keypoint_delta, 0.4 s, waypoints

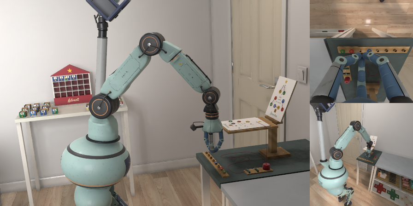R 224 617 1569, 0 100 0, 35 0 94, 3, tips 0 -8 147, 8 6 148, -8 6 147. Base. Camera 1517, -2 24 97, 100 7 0

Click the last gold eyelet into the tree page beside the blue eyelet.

R507412514500499504497499495t500511494i487491492m512492492 B500500500
